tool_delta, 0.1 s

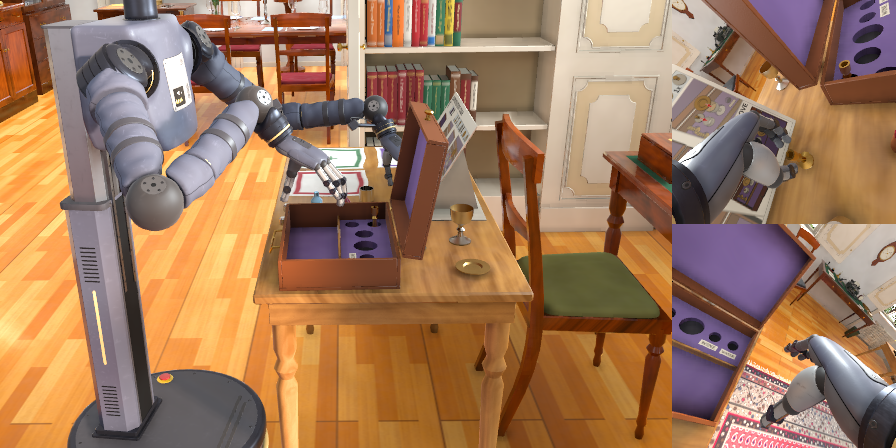R -56 505 1348, 2 100 -2, 99 -2 -12, 96, tips 15 -12 123, 21 106 124, 4 106 125, -13 107 122, -28 104 102. L 160 663 1866, 0 100 0, -66 0 76, 32, tips 15 -24 125, 24 -71 126, 6 -71 125, -10 -40 66, -22 -39 59. Base. Camera 742, -1 39 92, 100 2 0

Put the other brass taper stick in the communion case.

R500500500 L500500507500500500500t500500500i500500500m500500500r500500500l500500500
